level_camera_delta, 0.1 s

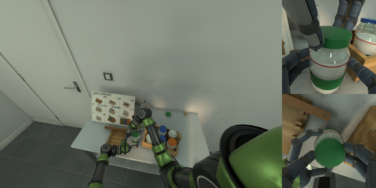R -42 756 404, 0 100 2, 96 -1 30, 48, tips 0 -33 145, 12 33 146, -12 33 146. L -45 811 399, 63 21 75, 76 0 -65, 64, tips 0 40 145, 12 -40 147, -12 -41 146. Base. Head -20 41. Camera 878, 0 66 76, 100 0 0

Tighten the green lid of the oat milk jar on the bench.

R500500500500536501485t500533488i500471491m500473492 L500500500500500500485t500464489i500530493m500531493
